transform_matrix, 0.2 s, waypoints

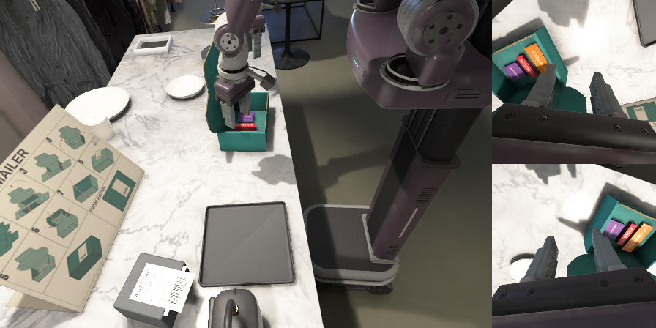R 440 -220 193, 5 7 -100, -53 84 3, 51. L 447 156 198, 5 -7 -100, 55 84 -3, 51. Base. Camera 325 761 663, 13 -68 -73, -99 -10 -8
right matrix: -0.844 -0.534 0.047 0.440 -0.530 0.845 0.071 -0.220 -0.078 0.035 -0.996 0.193; gripper: 0.051
left matrix: -0.835 0.548 0.045 0.447 0.544 0.836 -0.071 0.156 -0.077 -0.035 -0.996 0.198; gripper: 0.051
base: 0.000 0.000 0.000

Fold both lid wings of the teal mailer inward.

right matrix: -0.602 -0.797 0.052 0.464 -0.788 0.603 0.127 -0.215 -0.132 0.036 -0.991 0.213
left matrix: -0.589 0.807 0.045 0.469 0.798 0.589 -0.128 0.156 -0.130 -0.039 -0.991 0.216
